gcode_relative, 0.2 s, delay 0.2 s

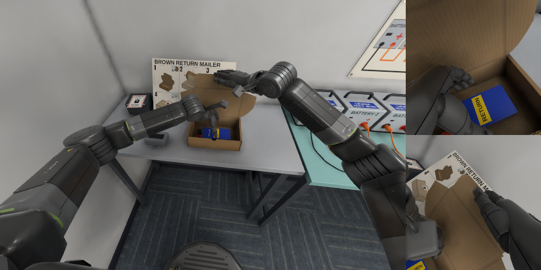R 607 -28 229, 32 22 -92, 76 53 39, 30, tips 55 104 74, 27 144 97, 5 154 102, -17 145 97, -40 123 85. L 592 7 77, 0 -36 -93, -100 0 0, 85, tips 15 4 124, 20 -97 126, 4 -96 126, -13 -100 122, -27 -96 107. Base. Camera 83 10 561, 68 8 -73, 11 -99 0

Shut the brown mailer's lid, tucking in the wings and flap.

T1 G91 G1 X-16.3 Y0.3 Z-8.7
T2 G91 G1 X0.2 Y12.5 Z16.2 A-5.9 B1.4 C3.9 S83.9
T2 M100 (index) 1.1 -0.1 0.1
